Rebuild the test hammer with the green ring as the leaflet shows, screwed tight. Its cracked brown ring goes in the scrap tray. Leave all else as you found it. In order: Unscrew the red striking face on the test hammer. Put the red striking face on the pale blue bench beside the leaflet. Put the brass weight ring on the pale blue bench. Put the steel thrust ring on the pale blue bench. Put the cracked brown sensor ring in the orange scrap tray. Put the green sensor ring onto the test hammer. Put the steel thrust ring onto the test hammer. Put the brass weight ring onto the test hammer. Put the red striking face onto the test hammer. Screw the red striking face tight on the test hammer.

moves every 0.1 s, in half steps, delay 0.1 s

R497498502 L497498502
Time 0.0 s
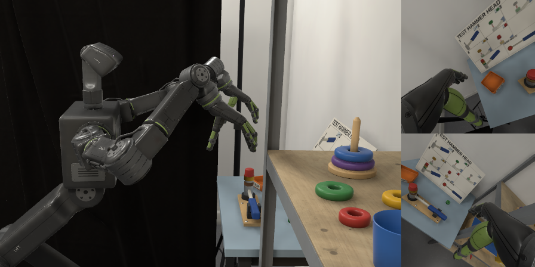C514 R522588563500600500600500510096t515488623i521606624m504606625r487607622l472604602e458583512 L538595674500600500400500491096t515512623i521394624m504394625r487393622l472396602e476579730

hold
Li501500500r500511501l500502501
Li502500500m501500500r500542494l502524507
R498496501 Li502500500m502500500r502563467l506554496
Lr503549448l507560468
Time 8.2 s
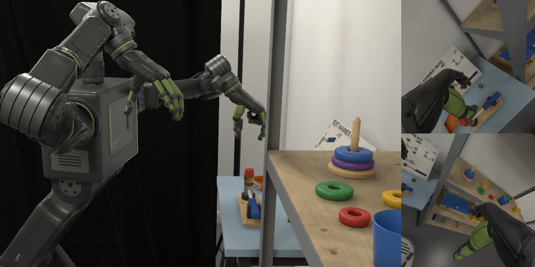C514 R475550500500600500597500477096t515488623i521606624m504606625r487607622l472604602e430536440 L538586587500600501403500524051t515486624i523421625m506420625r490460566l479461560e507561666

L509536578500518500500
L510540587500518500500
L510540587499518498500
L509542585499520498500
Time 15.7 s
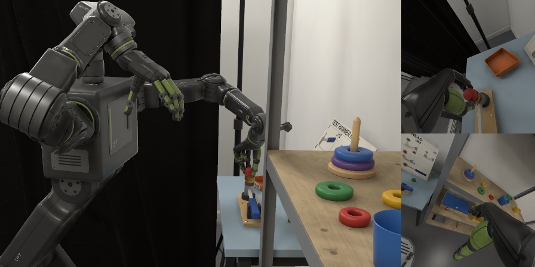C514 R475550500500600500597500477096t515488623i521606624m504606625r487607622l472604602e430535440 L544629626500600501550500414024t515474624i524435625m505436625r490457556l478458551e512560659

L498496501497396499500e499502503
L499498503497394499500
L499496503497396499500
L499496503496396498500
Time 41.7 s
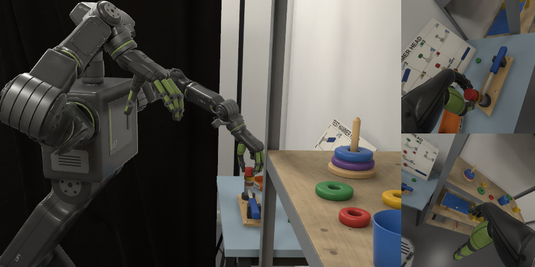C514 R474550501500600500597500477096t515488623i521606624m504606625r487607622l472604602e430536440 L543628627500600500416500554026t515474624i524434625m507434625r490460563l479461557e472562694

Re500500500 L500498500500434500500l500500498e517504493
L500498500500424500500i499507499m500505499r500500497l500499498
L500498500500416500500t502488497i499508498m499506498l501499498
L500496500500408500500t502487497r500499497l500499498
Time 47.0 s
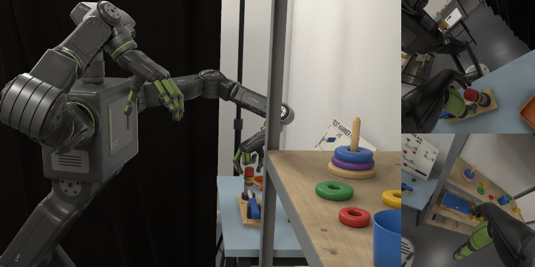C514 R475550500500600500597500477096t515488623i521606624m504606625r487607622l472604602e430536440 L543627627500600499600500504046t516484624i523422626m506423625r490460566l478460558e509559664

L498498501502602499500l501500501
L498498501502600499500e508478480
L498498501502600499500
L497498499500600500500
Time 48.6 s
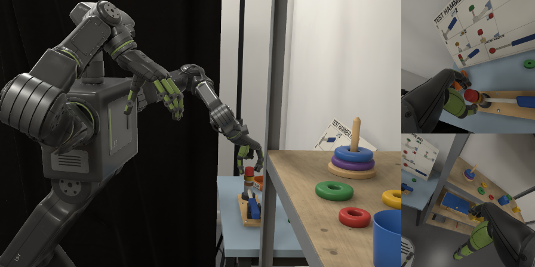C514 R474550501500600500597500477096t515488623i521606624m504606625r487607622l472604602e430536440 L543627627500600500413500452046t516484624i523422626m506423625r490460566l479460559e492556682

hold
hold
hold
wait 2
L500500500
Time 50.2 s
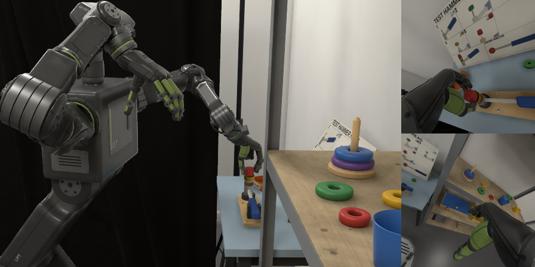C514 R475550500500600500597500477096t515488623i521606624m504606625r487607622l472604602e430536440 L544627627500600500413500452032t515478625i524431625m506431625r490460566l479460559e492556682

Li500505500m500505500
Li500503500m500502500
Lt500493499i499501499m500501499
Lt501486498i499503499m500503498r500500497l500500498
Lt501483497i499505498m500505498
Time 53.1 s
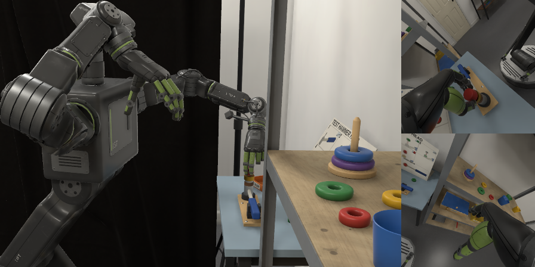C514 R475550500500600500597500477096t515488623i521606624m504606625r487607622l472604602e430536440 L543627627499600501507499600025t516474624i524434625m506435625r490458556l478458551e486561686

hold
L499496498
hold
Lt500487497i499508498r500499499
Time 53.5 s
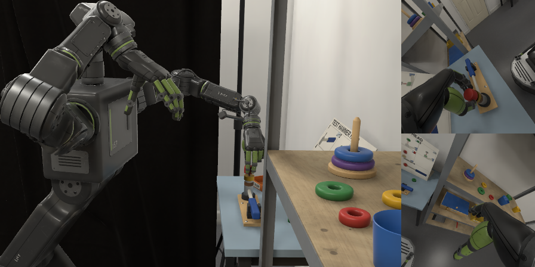C514 R475550501500600500597500477096t515488623i521606624m504606625r487607622l472604602e431536440 L543626627499600500491500600025t516474624i524434625m506435625r490458556l478458551e482561689

hold
hold
hold
L497496499
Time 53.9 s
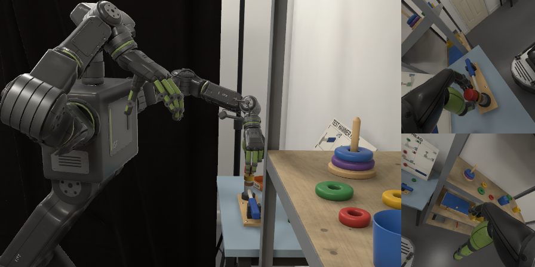C514 R475550501500600500597500477096t515488623i521606624m504606625r487607622l472604602e431536440 L543626627499600500491500600025t516475624i524435625m506435625r490457556l478458551e482561689

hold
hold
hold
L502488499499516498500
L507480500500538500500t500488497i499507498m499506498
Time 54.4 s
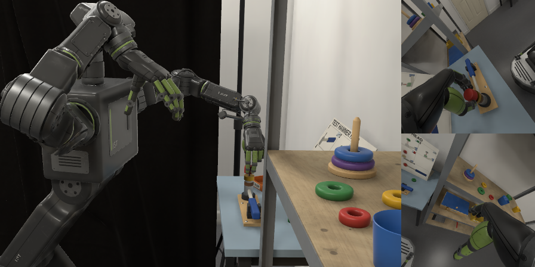C514 R475550501500600500597500477096t515488623i521606624m504606625r487607622l472604602e431536440 L543626627500600500493500600025t516475624i524435625m506435625r490457556l478458551e482561689

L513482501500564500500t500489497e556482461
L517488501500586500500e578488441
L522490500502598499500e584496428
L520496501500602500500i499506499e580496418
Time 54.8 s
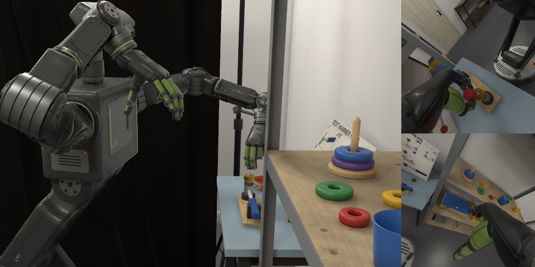C514 R474550501500600500597500477096t515488623i521606624m504606625r487607622l472604602e430535440 L547622627500600500545500589024t515475624i524435625m505436625r490457556l478458551e493559681

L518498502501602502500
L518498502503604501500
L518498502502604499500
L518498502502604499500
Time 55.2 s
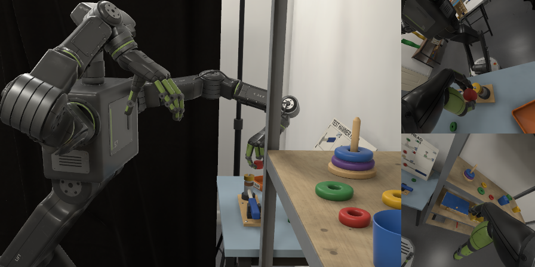C514 R475550500500600500597500477096t515488623i521606624m504606625r487607622l472604602e430536440 L551622628500600499595500532024t515475624i524435625m505436625r490457556l478458551e509559663

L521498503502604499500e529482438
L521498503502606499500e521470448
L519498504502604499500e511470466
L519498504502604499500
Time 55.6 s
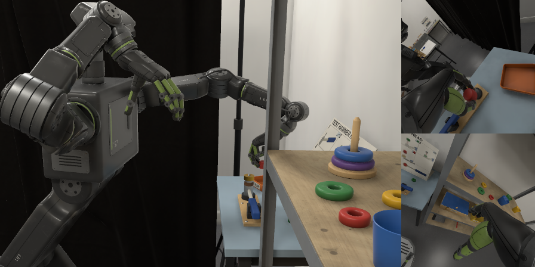C514 R475550500500600500597500477096t515488623i521606624m504606625r487607622l472604602e430535440 L556622628500600499589500455024t515475624i524435625m505436625r490457556l478458551e516555650

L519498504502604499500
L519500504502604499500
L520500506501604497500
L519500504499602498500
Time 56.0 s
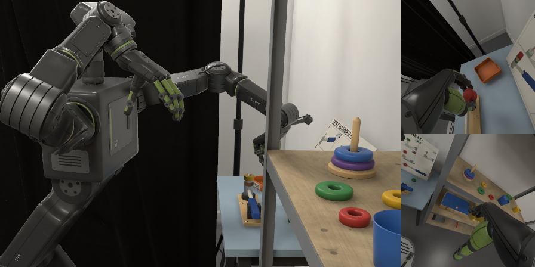C514 R475550500500600500597500477096t515488623i521606624m504606625r487607622l472604602e430535440 L561623629500600500530500405024t515475624i524435625m505436625r490457556l478458551e515551650

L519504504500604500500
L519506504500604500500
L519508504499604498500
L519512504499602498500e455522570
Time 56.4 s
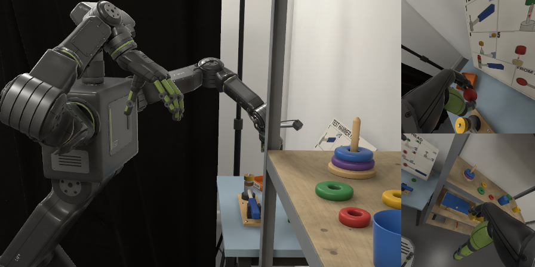C514 R475550500500600500597500477096t515488623i521606624m504606625r487607622l472604602e430536440 L566624630499600500453500412024t515475624i524435625m505436625r490457556l478458551e509548661

L519516504499602498500e449540575
L519524504499604498500t500490498m501504498
L519540504499598498500
L517560503499590498500e470540534
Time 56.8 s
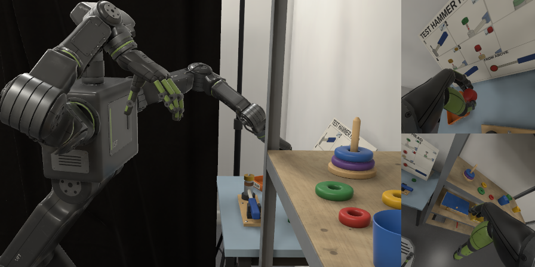C514 R475550501500600500597500477096t515488623i521606624m504606625r487607622l472604602e430536440 L570629630499600500404499471025t515475624i524435625m506435625r490457556l478458551e498554676

L509576503499554498500
L505580504499520498500
L500566500
L497546499
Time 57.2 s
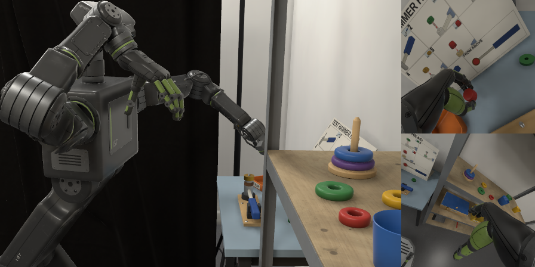C514 R475550501500600500597500477096t515488623i521606624m504606625r487607622l472604602e430535440 L572645631499600501400499505025t514475624i524436625m506435624r490457556l478458551e496561678

L497520499
Lt502489498i498506498
L498498501
hold
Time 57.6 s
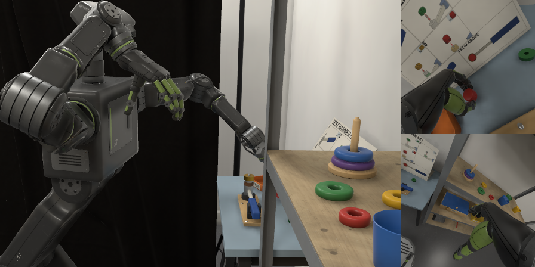C514 R475550501500600500597500477096t515488623i521606624m504606625r487607622l472604602e430535440 L572650631500600500400500504025t515475624i524436625m506435624r490457556l478458551e498564677

hold
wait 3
L498500501
L498504501
L499506498
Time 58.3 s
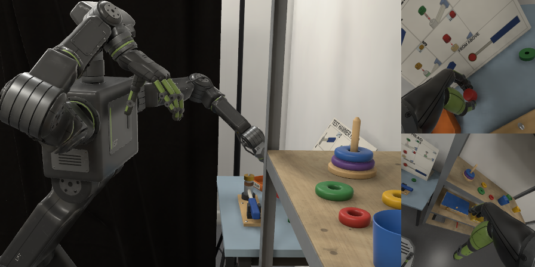C514 R475550500500600500597500477096t515488623i521606624m504606625r487607622l472604602e430535440 L572650631500600500400500504025t515475624i524435625m506435624r490457556l478458551e498564677

L499506498
L499506498
L497508499
L497508499
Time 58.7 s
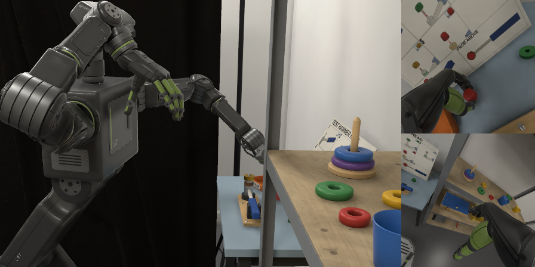C514 R475550500500600500597500477096t515488623i521606624m504606625r487607622l472604602e430535440 L572652631500600500400500504025t515475624i524435625m506435624r490457556l478458551e498565677

L498506501
L497498499
hold
L498498501
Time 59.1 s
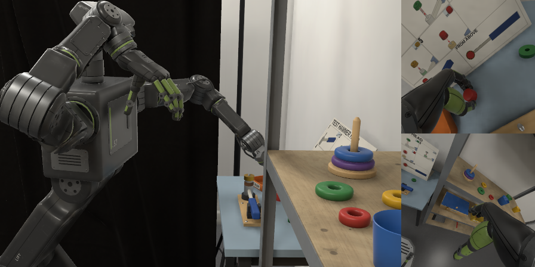C514 R474550500500600500597500477096t515488623i521606624m504606625r487607622l472604602e430535440 L572653631500600500400500504025t515475624i524435625m506435624r490457556l478458551e498566676

hold
hold
hold
L498498501500498500500t501491498i499505499m500503500
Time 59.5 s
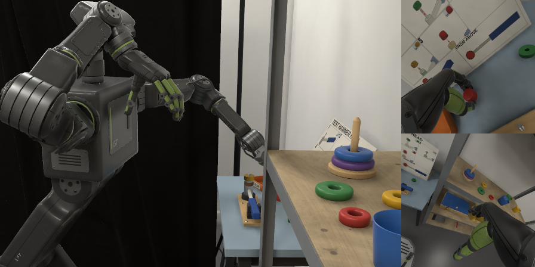C514 R475550500500600500597500477096t515488623i521606624m504606625r487607622l472604602e430535440 L572653631500600500400500504025t515475624i524435625m506435624r490457556l478458551e498566677

L500498500500496500500t500497500i500502500m500501500
Lt500501500i500499500m500499500
L497494499t500503500i500497500m500497500
L497480499t500504500i500495500m500495500
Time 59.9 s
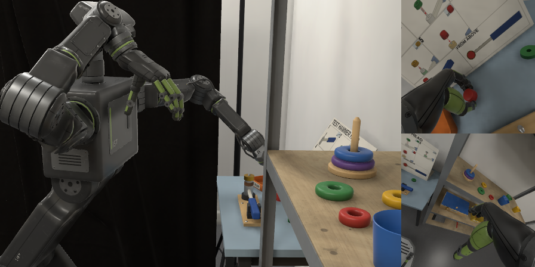C514 R475550500500600500597500477096t515488623i521606624m504606625r487607622l472604602e430535440 L572653631500600500400500503027t515476625i524435625m506435625r490457556l478458551e499566676

L497460499t500511500i500486500m500486500r500502503l500500502
L497436499t500508500i500488500m500488500r500502506l500501503
L497416499r500501505l500501503
L490404499i500498500m500498500r500500503l501502505
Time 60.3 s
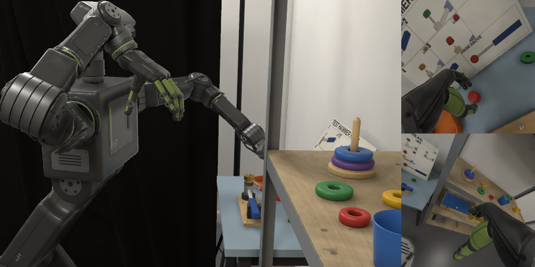C514 R475550501500600500597500477096t515488623i521606624m504606625r487607622l472604602e430535440 L572645631500600500400500502048t515485625i524422626m506422625r490459559l478459553e496563678

L479402497r500500502
L450422493r500500502l501501504
L420450488r500500502l500500502
L403474487500502500500r500500502
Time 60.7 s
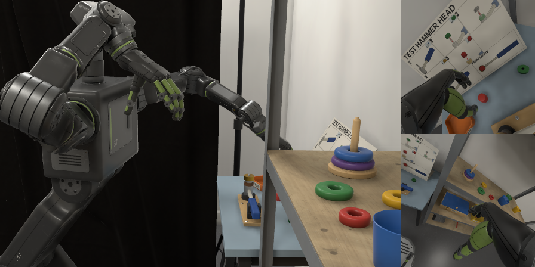C514 R475550500500600500597500477096t515488623i521606624m504606625r487607622l472604602e430535440 L567626630500600500400500503051t515486625i524420626m506420625r490459563l479461558e489558684

L400494487r500500502l500500501
L419520489r500500502
L441542491
L468548495499502503500e496504501
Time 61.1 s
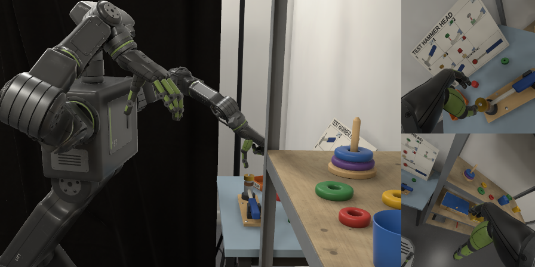C514 R474550501500600500597500477096t515488623i521606624m504606625r487607622l472604602e430535440 L547624627501600500400501503051t515486625i524420626m506420625r490459565l478461560e479560690

L491540497
L501522497
L500506500500500500500
L498498501
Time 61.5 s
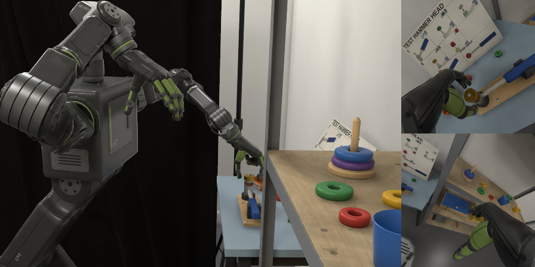C514 R475550501500600500597500477096t515488623i521606624m504606625r487607622l472604602e430535440 L543633627500600500400500504051t515486625i524420626m506420625r490459566l479461560e479561690

hold
hold
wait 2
L498498501t500495500i500505500m500505500
L497496502
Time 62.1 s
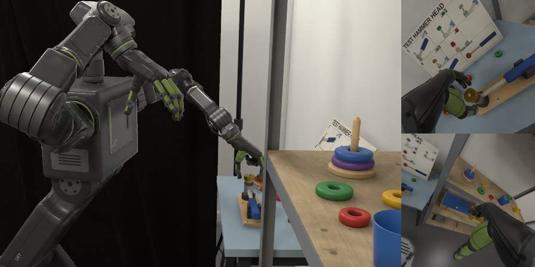C514 R475550501500600500597500477096t515488623i521606624m504606625r487607622l472604602e430535440 L543633627500600500400500504051t515486625i524420626m506420625r490459566l479461560e479561690

Lt500495500i500505500m500505500
Lt500496500i500506500m500505500
Lt500496500i500506500m500505500
Lt500496500i500506500m500505500
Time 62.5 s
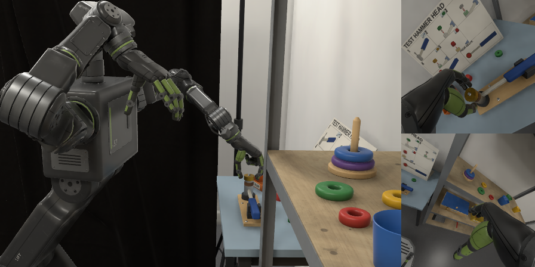C514 R474550501500600500597500477096t515488623i521606624m504606625r487607622l472604602e430535440 L543632627500600500400500504039t515481625i524427626m506427625r490459566l479461560e479561691

Lt500495500i500506500m500505500
Lt500495500i500501500m500504500
Lt500500499m500505500
Lt500495499i499504499m500501500
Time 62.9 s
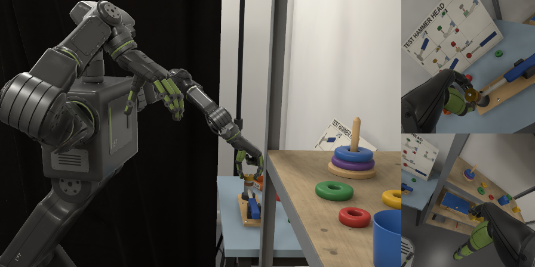C514 R474550501500600500597500477096t515488623i521606624m504606625r487607622l472604602e430535440 L543632627500600500400500504031t515478625i524431626m506433626r490459566l479461560e479561691

Lt501491498i499507499m500503499r500500498l500500498
L497496499t501490498r500500497l501500497
L497484499r500500497
L499472498r500500497l501499497
L501462497t500491498i499507498m500504498r500500497
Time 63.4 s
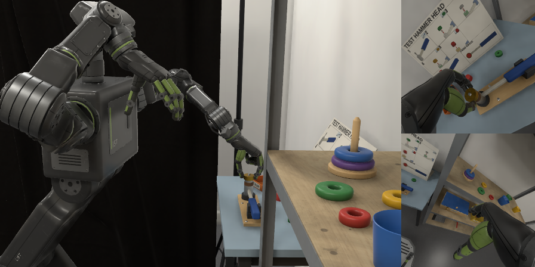C514 R475550501500600500597500477096t515488623i521606624m504606625r487607622l472604602e430535440 L543631627500600500400500504029t515477624i524432626m506433626r490460563l479461557e478561691

L507458496r500500497l500500498
L534464487r500500497l500500498
L563476475t501489498l500500498
L582488468t502487498r500499497l500499498
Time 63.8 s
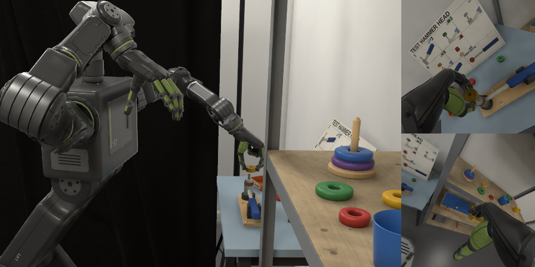C514 R474550501500600500597500477096t515488623i521606624m504606625r487607622l472604602e430535440 L547624626500600500400500504029t515477624i524433626m507433625r490460560l479460554e480560690

L588500466i499507499m499504499l500499498e570480449
L583518467i499507498e568484443
L572540471i499508498r500499499l500499499
L550564481m500505498
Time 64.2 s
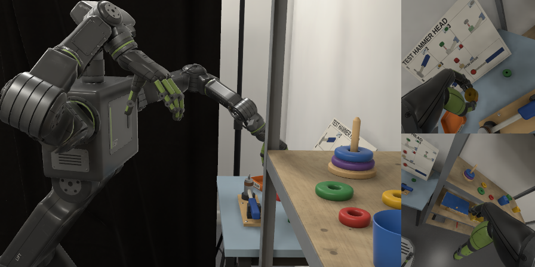C514 R475550500500600500597500477096t515488623i521606624m504606625r487607622l472604602e430535440 L565625619499600500400499504029t515476624i524432626m506433625r490459557l478459552e495555679

L525582491
L508582497t501488497r499499499
L500574500
L497558502
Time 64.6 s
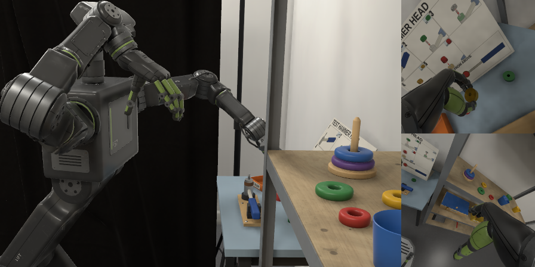C514 R475550500500600500597500477096t515488623i521606624m504606625r487607622l472604602e430535440 L573641616499600500400499504029t515477625i524432626m506433625r490458556l478458551e503561671

L497538502
L498518501
hold
hold
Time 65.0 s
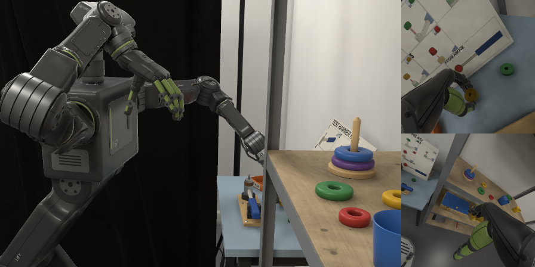C514 R475550500500600500597500477096t515488623i521606624m504606625r487607622l472604602e430535440 L573651616500600500400500504029t515477624i524432626m506433625r490457556l478458551e505566670

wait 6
L498496501
hold
hold
hold
L498498501
L497500499
L497504499
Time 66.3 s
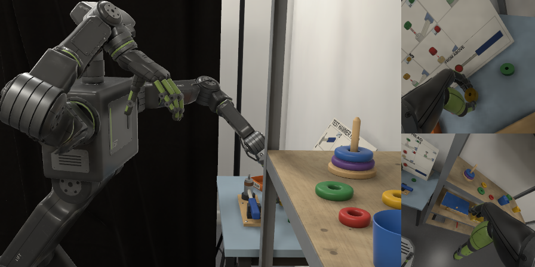C514 R475550500500600500597500477096t515488623i521606624m504606625r487607622l472604602e430535440 L573651616500600500400500504029t515476624i524432626m506433625r490457556l478458551e505566670

L497506499
L498508501
L500508500
L499508498
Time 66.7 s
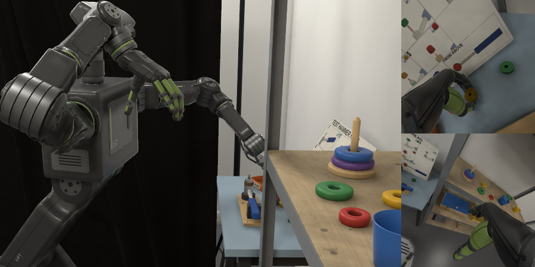C514 R475550500500600500597500477096t515488623i521606624m504606625r487607622l472604602e430535440 L573653616500600500400500504029t515477624i524432626m506433625r490457556l478458551e505567669

L497496499
hold
hold
hold
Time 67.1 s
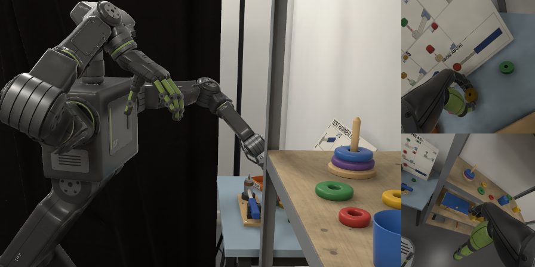C514 R475550500500600500597500477096t515488623i521606624m504606625r487607622l472604602e430535440 L573653616500600500400500504029t515477624i524433626m506433625r490457556l478458551e505567669

hold
hold
L498498501500498500500t500489498i499507498m500504499
L498498501500496500500t500495499i500503499m500502499
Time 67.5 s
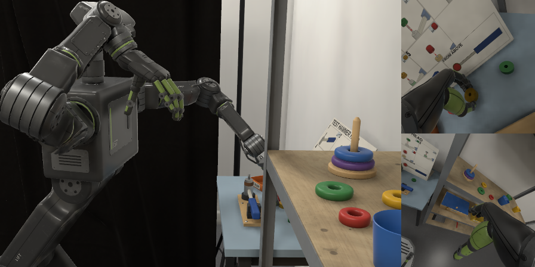C514 R475550500500600500597500477096t515488623i521606624m504606625r487607622l472604602e430535440 L573653616500600500400500504029t515477624i524433626m506433625r490457556l478458551e505567669

Lt500501500i500499500m500499500
L497494499t500502500i500497500m500497500
L497480499t500504500i500495500m500496500
L497464499t501509500i500489500m500490500r500502502l500501501
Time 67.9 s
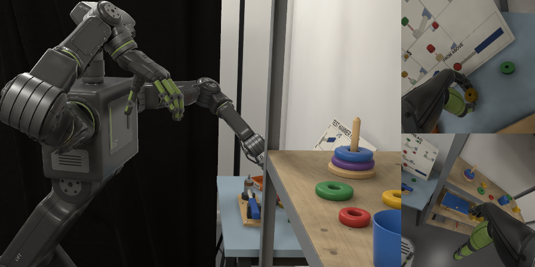C514 R475550500500600500597500477096t515488623i521606624m504606625r487607622l472604602e430535440 L573652616500600500400500502033t514479624i524430626m506431625r490457556l478458551e505567669

L497442499t501506500i500492500r500502506l501502505
L498424501r500500505l500501503
L497410502r500500503l501501505
L488408503r500500502l501501504
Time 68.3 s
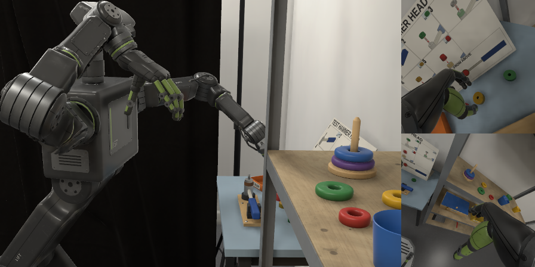C514 R475550500500600500597500477096t515488623i521606624m504606625r487607622l472604602e430535440 L573639616500600500400500502049t515485624i524421626m506422625r490459561l478460555e503562672

L464418511r500500502
L439436521r500500502l500500502
L421464528r500500502l500500501
L409488533500502500500r500500502e435504550
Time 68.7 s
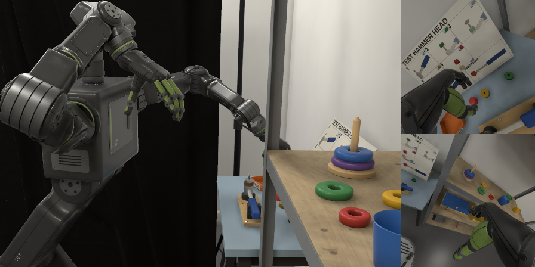C514 R475550500500600500597500477096t515488623i521606624m504606625r487607622l472604602e430535440 L564623619500600500400500502049t515485624i524421626m506422625r490459564l479461559e495557679

L411502535
L416514532500502500500r500500501
L441536520r500501501
L472556509
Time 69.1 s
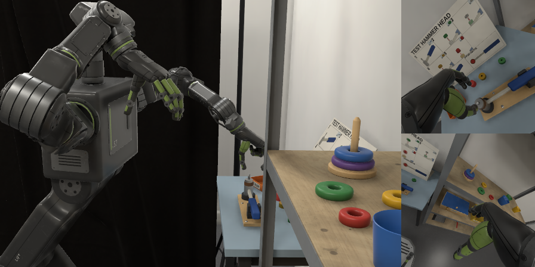C514 R474550501500600500597500477096t515488623i521606624m504606625r487607622l472604602e430536440 L545625626501600500400501504049t515485624i524421626m506422625r490459565l478461559e480560690

L492554503
L500540500
L499520498
hold
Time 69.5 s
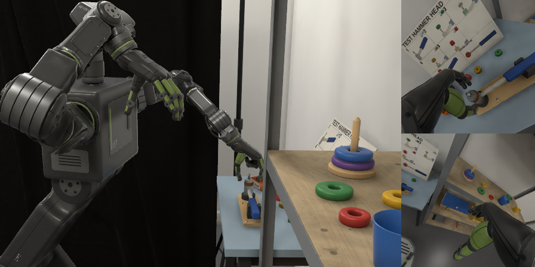C514 R475550500500600500597500477096t515488623i521606624m504606625r487607622l472604602e430536440 L543635627500600500400500504049t515485624i524421626m506422625r490460566l479461559e479563690

hold
hold
hold
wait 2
Lt500495500i500506500m500504500
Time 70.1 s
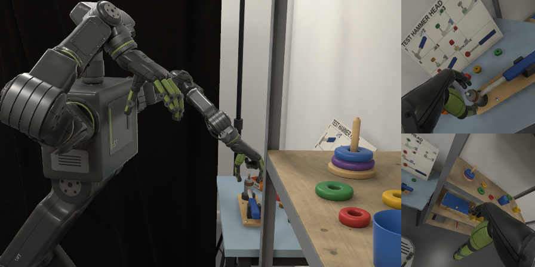C514 R475550501500600500597500477096t515488623i521606624m504606625r487607622l472604602e430536440 L543636627500600500400500504049t515485624i524421626m506422625r490460566l479461559e480563690

hold
Lt500495500i500506500m500504500
Lt500496500i500506500m500504500
Lt500496500i500506500m500504500
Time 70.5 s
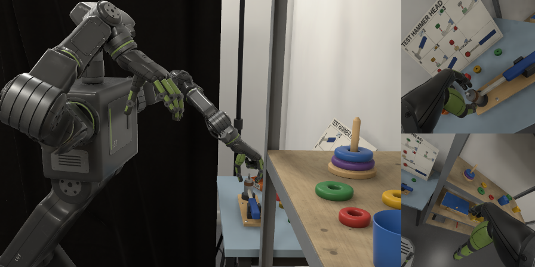C514 R474550501500600500597500477096t515488623i521606624m504606625r487607622l472604602e430536440 L543635627500600500400500504038t515480624i524428626m506426625r490460566l479461559e480563690

Lt500496500i500506500m500504500
Lt500496500i500506500m500504500
Lt500496500i500506500m500504500
Lt500496500i500501499m500504500
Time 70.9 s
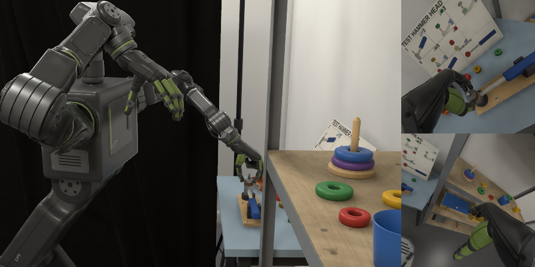C514 R475550501500600500597500477096t515488623i521606624m504606625r487607622l472604602e430536440 L543635627500600500400501504027t515476624i524435626m506431625r490460566l479461559e480563690

Lt499500500m500504500
Lt500501500m500504501
Lm500504500
Lt500498500m501500500
